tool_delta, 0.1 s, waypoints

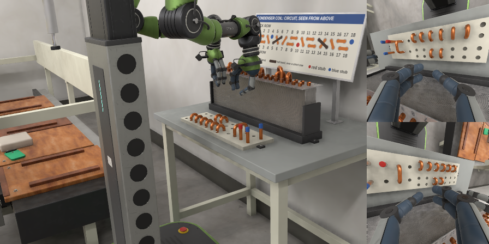R 190 335 1469, -30 87 38, -55 -49 67, 17, tips 0 -18 146, 12 17 146, -12 17 147. L 129 339 1643, 12 92 -38, -29 40 87, 17, tips 0 18 146, 12 -17 147, -12 -17 146. Base. Camera 522, -2 29 96, 100 7 0

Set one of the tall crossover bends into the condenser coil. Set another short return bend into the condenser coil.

R536501565499498505501t500500500i500500500m500500500 L513523559501497496499t500500500i500500500m500501500 B500500500
